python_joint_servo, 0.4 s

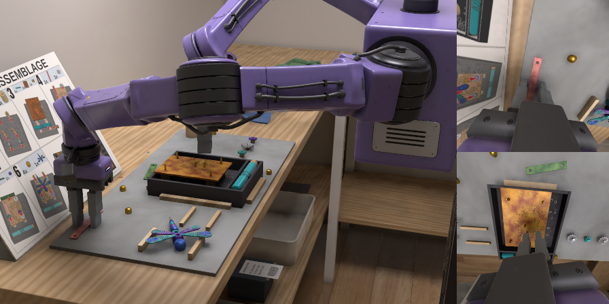R joints 118 7 57 94 -40 -73 76, 455 24 94, 1 0 -100, 27 -96 0, 13. L joints 96 40 65 73 -54 -84 -32, 599 279 21, 0 0 -100, -100 -6 0, 25. Torso joints 685. Base. Camera 11 1278 597, 28 -89 -36, -95 -30 1
right.servo_j([2.067, 0.124, 0.999, 1.648, -0.705, -1.279, 1.334])
right.gripper.move(0.013)
left.servo_j([1.677, 0.703, 1.128, 1.277, -0.949, -1.467, -0.566])
left.gripper.move(0.025)
torso.move(0.685)
base.move(0.000, 0.000, 0.000)

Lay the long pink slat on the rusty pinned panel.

right.servo_j([2.205, 0.389, 0.865, 1.958, -0.788, -1.183, 1.483])
right.gripper.move(0.041)
left.servo_j([1.668, 0.701, 1.139, 1.271, -0.953, -1.473, -0.566])
left.gripper.move(0.009)
